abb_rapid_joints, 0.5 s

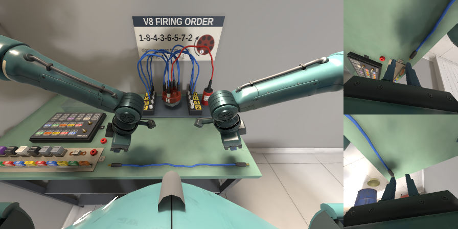R joints 117 35 -124 128 92 -90 3, 348 -221 96, 6 -46 -89, 99 -10 12, 27. L joints 121 27 -128 126 97 -83 8, 343 197 90, 5 45 -89, -98 -14 -12, 27. Torso joints 376. Base. Head 0 43. Camera 112 0 459, 73 0 -68, 0 -100 0
T_ROB_R: MoveAbsJ [117.5,34.6,-124.0,127.9,92.3,-90.1,3.5], vmax, fine, tool0;
T_ROB_R: g_MoveTo 26.8;
T_ROB_L: MoveAbsJ [121.1,26.6,-128.1,126.4,97.2,-83.4,8.0], vmax, fine, tool0;
T_ROB_L: g_MoveTo 26.8;
Set_torso [376.2];
Set_base [0.0,0.0,0.0];
Set_head [0.0,43.0];

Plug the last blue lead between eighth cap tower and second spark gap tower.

T_ROB_R: MoveAbsJ [112.8,31.5,-131.8,132.2,86.9,-94.7,2.5], vmax, fine, tool0;
T_ROB_L: MoveAbsJ [115.6,17.9,-131.6,127.9,97.1,-88.2,8.9], vmax, fine, tool0;
Set_base [-0.2,0.0,0.0];
